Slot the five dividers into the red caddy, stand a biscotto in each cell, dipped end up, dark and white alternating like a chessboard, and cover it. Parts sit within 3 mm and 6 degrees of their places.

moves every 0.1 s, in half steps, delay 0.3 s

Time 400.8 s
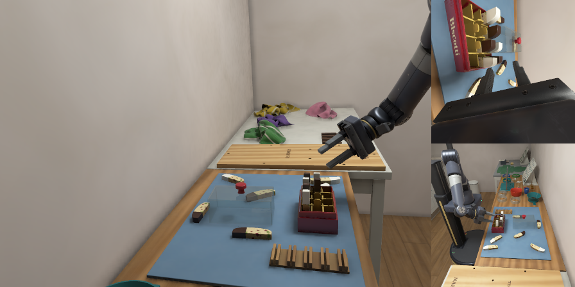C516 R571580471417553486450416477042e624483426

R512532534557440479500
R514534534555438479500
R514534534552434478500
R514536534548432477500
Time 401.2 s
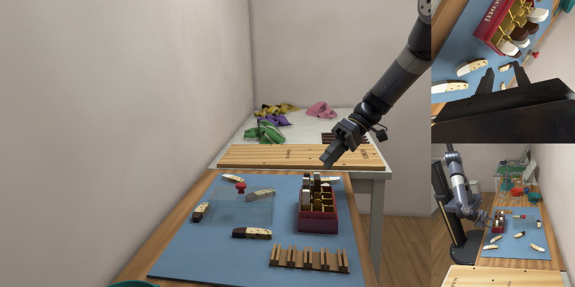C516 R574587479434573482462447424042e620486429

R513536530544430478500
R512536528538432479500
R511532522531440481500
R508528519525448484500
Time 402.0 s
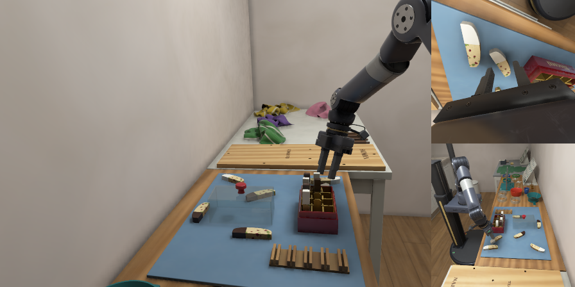C516 R579601490472595486538498408042e611493433

hold
hold
hold
R500506500
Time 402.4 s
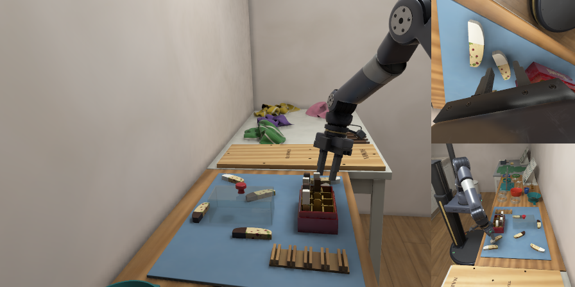C516 R579602491476596488545500411042e610493434

R498512502
R498522502500498500500
R498526502
R500528502
R500528500
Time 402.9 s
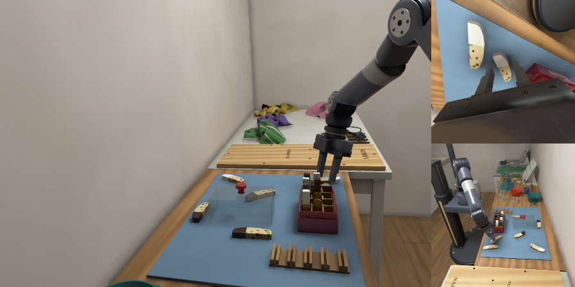C516 R579605491476596487545500411042e609495435

R500522500
R500514498
R502506498
hold
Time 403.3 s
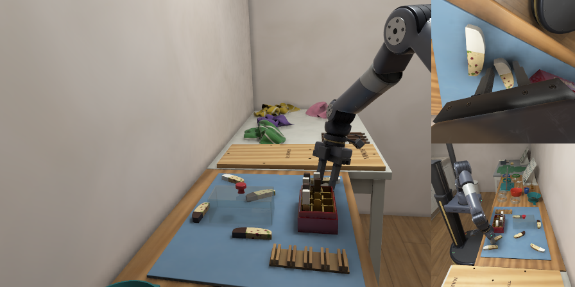C516 R579611492476596487545500411042e609499437

hold
R500498498500500500482
hold
hold
hold
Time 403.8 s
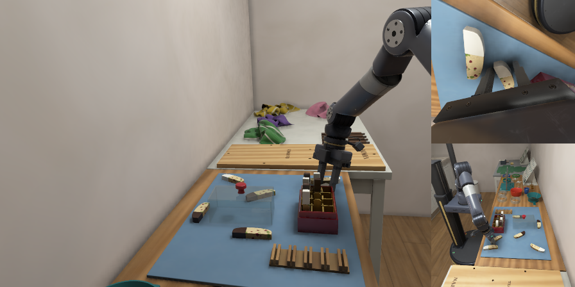C516 R579612492476596487545500411042e609499438

hold
hold
R502494500500502500500
R500488500498504502500
R500476498497514505500
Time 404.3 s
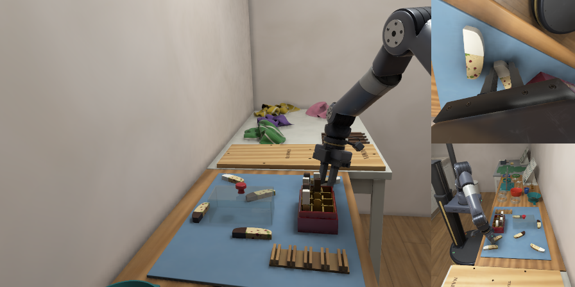C516 R579612492476596487545500411026e609499438

R497466495494528508500
R494454491487544513500
R492446490481556517500
R491442486475566518500
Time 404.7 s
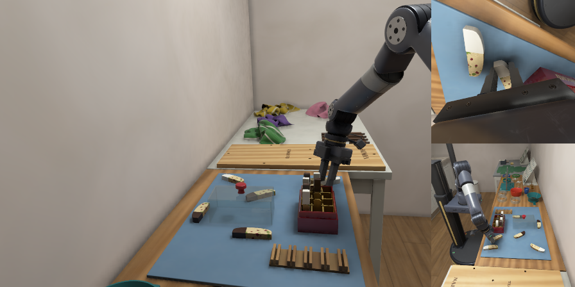C516 R579608491471595488535498406026e610497436

R490440482470572521500
R486440476466572524500
R486440472462570523500
R483442471458568524500
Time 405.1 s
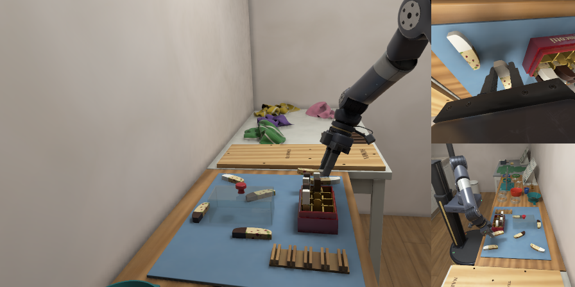C516 R576596489453588490489482402026e615489431

R485446469456564524500
R484446465452564525500
R483448463450562524500
R483450461448560524500
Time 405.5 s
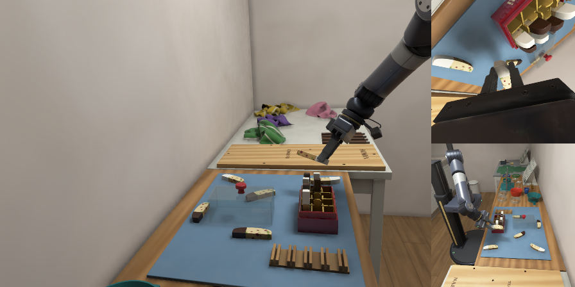C516 R573583483434575494449450430026e620482424

R483452461447556526500
R483454459445554527500
R484456456441552528500
R484458454439548528500
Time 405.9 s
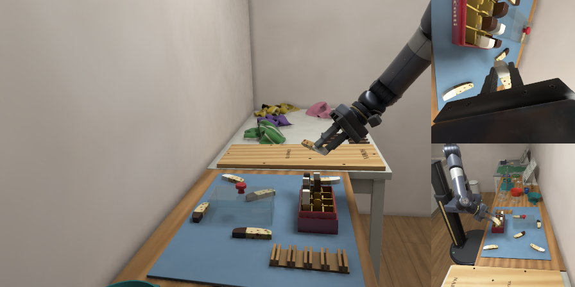C516 R569572475420560501440422483026e622475416

R481462453437546529500
R481466451437544529500
R483472451437542529500
R482480449434538527500
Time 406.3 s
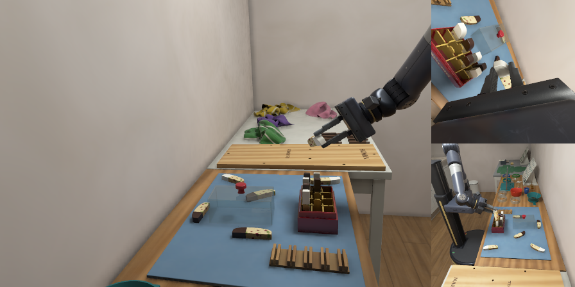C516 R566563465411545509462417541026e623470408

R482490449430536528500
R486502456430534526500
R490514463432532524500
R492520473441528519500
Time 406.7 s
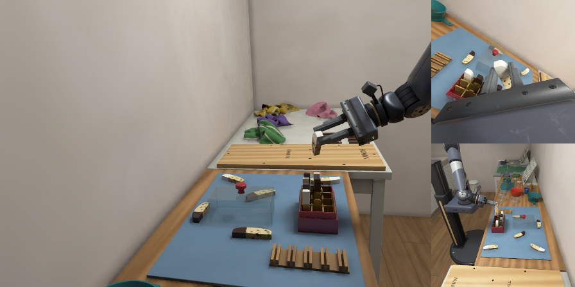C516 R562559454407533518497446584026e622467401

R494524481452522515500
R497522488465516510500
R501514496479510507500
R500506498489504505500
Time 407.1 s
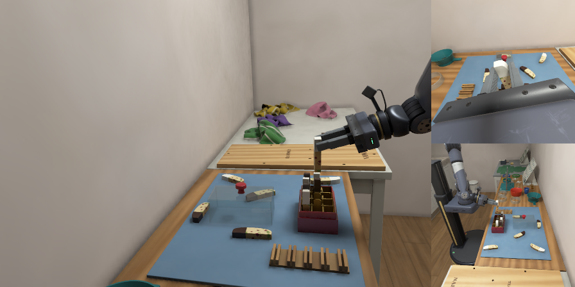C516 R560562448407528524520485597026e621467402

hold
hold
hold
R502500502
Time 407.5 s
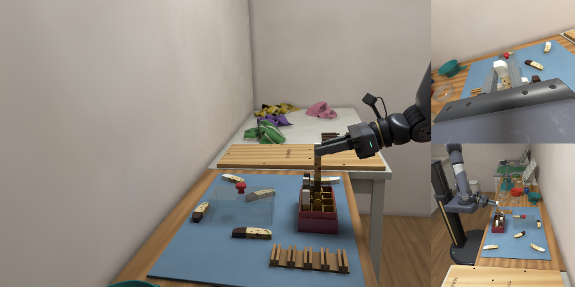C516 R560565447407527525526500596026e619469405

R502502502
R500512500
R500522500
R500534500500502500500
R500538500
R500534498
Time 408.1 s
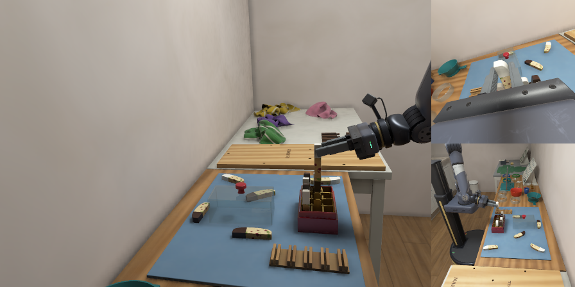C516 R560567447407527525526500596026e619471408

R500522500
R500510500
hold
hold
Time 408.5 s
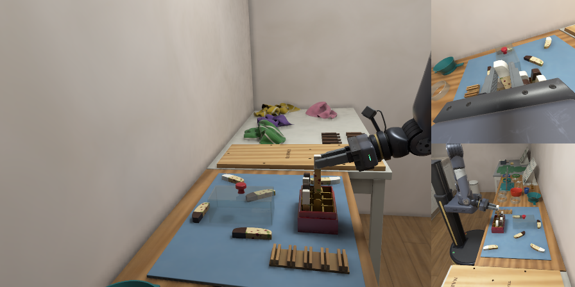C516 R560574447407527526527500596026e617475416

hold
R502502500
R502504500
R500506500
R500508498
R500510498
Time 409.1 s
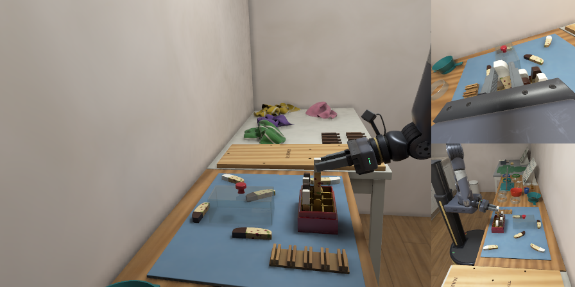C516 R560575448407527526527500596026e617476417

R500510498
R500510500
R502510500
R502510498
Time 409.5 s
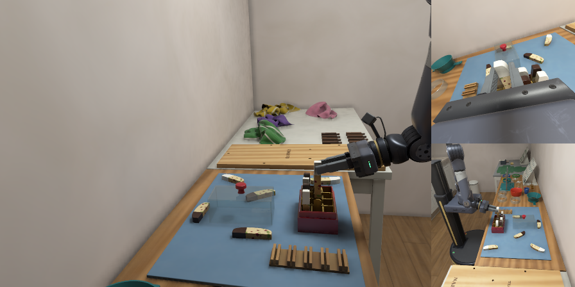C516 R560577447407527526527500596026e617477418

R500510498500498500500
R500510498
R500510500
R500506500
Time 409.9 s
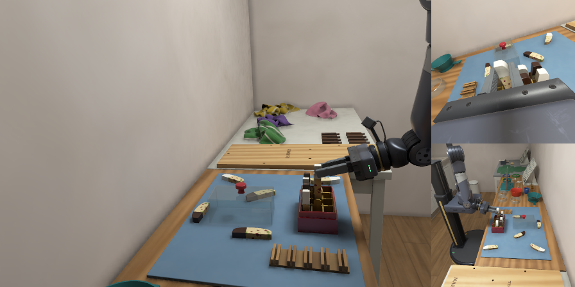C516 R560579447407527526527500596026e616479421

R500504500
hold
hold
R502500498
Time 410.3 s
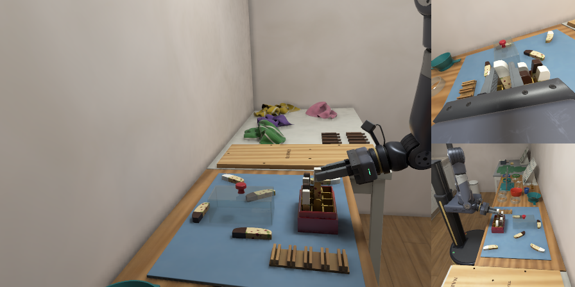C516 R560581447407527525526500596026e616481423

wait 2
R500508500
R500518500
R500530500498500502500
R500538498
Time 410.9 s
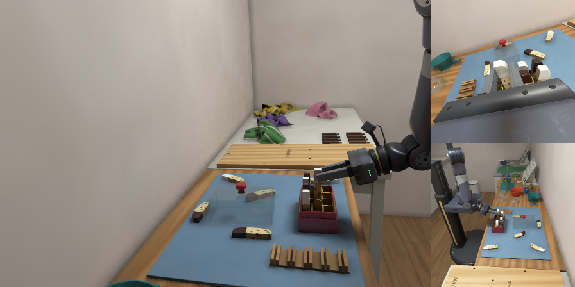C516 R560582447407527525526500596026e616482424

R500534500
R500526498
R500516498
R500510500
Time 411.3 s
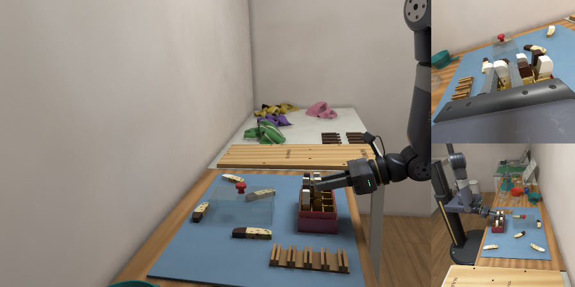C516 R560589447407527525526501596026e615488430

hold
hold
hold
R500500498500502500504
